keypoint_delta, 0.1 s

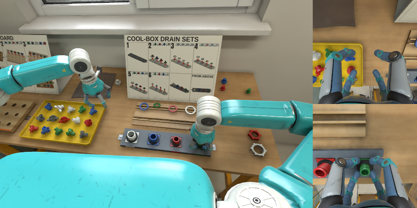R 123 601 280, 2 100 2, 58 1 -81, 33, tips 0 -24 123, 23 0 123, 0 23 123, -23 0 123. L -292 545 474, 0 100 0, 80 0 60, 61, tips 0 37 123, 37 0 123, 0 -38 123, -37 0 123. Base. Camera 630, -6 78 63, 100 8 0

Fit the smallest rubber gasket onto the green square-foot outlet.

R500495499496500505503500496t500497500i504500500m500504500r496500500 L500500500504500503496500497t500500500i500500500m500501500r500500500 B500500500
